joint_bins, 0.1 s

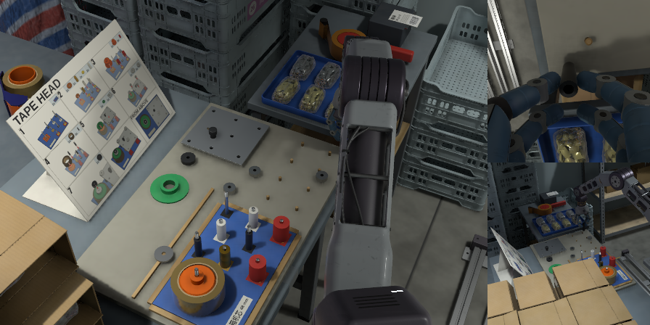R joints 71 53 70 0 56 -66, 540 -663 63, 0 -1 -100, 100 -8 0, 14, tips 18 -14 147, 18 15 147, -18 16 146, -18 -13 147. Torso joints 334. Base. Camera 232 489 1169, 32 -61 -72, -89 -46 0

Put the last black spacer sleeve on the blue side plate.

128 128 128 128 128 128 18 128 126 128 128 131 128 128 126 128 128 128 128 128 128 128 128
